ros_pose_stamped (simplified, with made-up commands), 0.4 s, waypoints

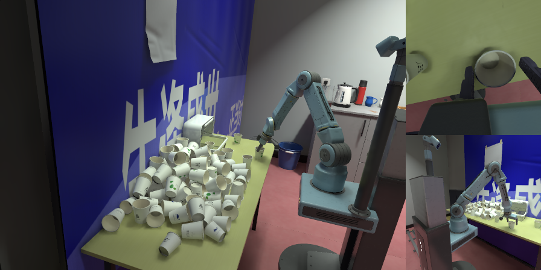R 452 -275 68, 34 -3 -94, -10 -99 -1, 72. Base. Camera 270 1438 743, 29 -90 -34, -94 -33 6
pose: {position: {x: 0.4519, y: -0.2746, z: 0.0678}, orientation: {x: 0.984, y: -0.052, z: 0.171, w: 0.006}}
gripper: {position: 0.0720}
base: {forward: 0.0000, left: 0.0000, turn_left: 0.000}

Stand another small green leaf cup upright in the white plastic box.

pose: {position: {x: 0.4534, y: -0.2755, z: 0.0632}, orientation: {x: 0.984, y: -0.052, z: 0.172, w: 0.007}}
base: {forward: 0.0000, left: 0.0002, turn_left: 0.000}
